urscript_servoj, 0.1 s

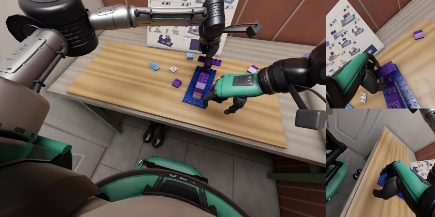R joints 52 59 -43 135 87 -72 -18, 355 -87 94, 1 1 -100, 15 99 1, 33, tips 15 14 125, 15 80 125, 6 43 74, -10 40 66, -21 39 60. L joints 101 18 -96 86 60 -66 69, 586 -50 80, -4 -5 -100, -99 14 4, 16, tips 17 -26 106, 17 -68 107, 6 -45 64, -10 -43 57, -22 -42 51. Torso joints 210. Base. Camera 141 19 420, 46 16 -87, 25 -97 -4
servoj([0.9031, 1.0353, -0.7530, 2.3489, 1.5142, -1.2541, -0.3148]) # right
rq_move(168) # right
set_thumb([0.015, 0.014, 0.125]) # right
set_index([0.015, 0.080, 0.125]) # right
set_middle([0.006, 0.043, 0.074]) # right
set_ring([-0.010, 0.040, 0.066]) # right
set_little([-0.021, 0.039, 0.060]) # right
servoj([1.7571, 0.3120, -1.6714, 1.5049, 1.0534, -1.1573, 1.2100]) # left
rq_move(213) # left
set_thumb([0.017, -0.026, 0.106]) # left
set_index([0.017, -0.068, 0.107]) # left
set_middle([0.006, -0.045, 0.064]) # left
set_ring([-0.010, -0.043, 0.057]) # left
set_little([-0.022, -0.042, 0.051]) # left
set_torso([0.210])
set_base([0.000, 0.000, 0.0000])

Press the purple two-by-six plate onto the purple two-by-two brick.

rq_move(167) # right
set_middle([0.006, 0.044, 0.074]) # right
set_ring([-0.010, 0.040, 0.065]) # right
servoj([1.7571, 0.3121, -1.6714, 1.5080, 1.0524, -1.1608, 1.2136]) # left
set_thumb([0.017, -0.025, 0.106]) # left
set_index([0.017, -0.069, 0.107]) # left
set_middle([0.006, -0.045, 0.063]) # left
set_ring([-0.010, -0.042, 0.057]) # left
set_little([-0.022, -0.041, 0.052]) # left
set_base([0.000, 0.000, -0.0002])
